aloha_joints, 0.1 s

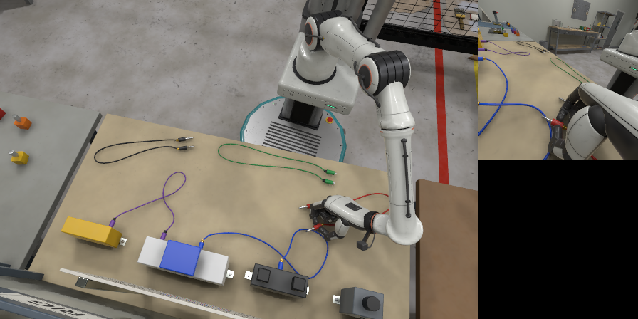R joints -33 58 69 -62 105 152, 633 184 817, 33 -28 -90, -67 -75 -1, 0, tips 25 50 153, 26 81 155, 9 62 95, -14 58 85, -30 58 77. Torso joints 522. Base. Camera 949 29 1875, -40 -16 -90, -35 94 -1
[-0.580, 1.019, 1.205, -1.088, 1.830, 2.649, 0.00, 0.025, 0.050, 0.153, 0.026, 0.081, 0.155, 0.009, 0.062, 0.095, -0.014, 0.058, 0.085, -0.030, 0.058, 0.077, 0.522, 0.000, 0.000, 0.000]

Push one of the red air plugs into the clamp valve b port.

[-0.580, 0.967, 1.252, -1.093, 1.815, 2.638, 0.00, 0.027, 0.069, 0.144, 0.029, 0.063, 0.145, 0.009, 0.063, 0.091, -0.014, 0.059, 0.082, -0.030, 0.059, 0.074, 0.522, 0.000, 0.000, 0.000]
